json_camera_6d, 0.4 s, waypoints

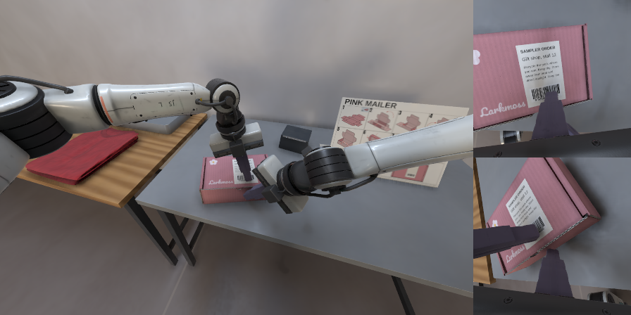R 37 113 476, -44 36 82, 63 78 -1, 0. L 35 58 495, 26 72 64, 96 -25 -11, 0. Base. Head 0 40. Camera 1237, 0 -77 -64
{"right": {"position": [0.037, 0.113, 0.476], "rotation": [0.641, -0.511, 0.573, 0.627, 0.779, -0.007], "gripper": 0.000}, "left": {"position": [0.035, 0.058, 0.495], "rotation": [-0.078, -0.645, 0.760, 0.963, -0.245, -0.109], "gripper": 0.000}, "base": [0.000, 0.000, 0.000], "head": [-0.001, 0.699]}

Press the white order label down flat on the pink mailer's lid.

{"right": {"position": [0.037, 0.113, 0.477], "rotation": [0.641, -0.511, 0.573, 0.627, 0.779, -0.007], "gripper": 0.000}, "left": {"position": [0.035, 0.070, 0.504], "rotation": [-0.079, -0.642, 0.763, 0.963, -0.246, -0.108], "gripper": 0.000}, "base": [0.000, 0.000, 0.000], "head": [-0.003, 0.699]}
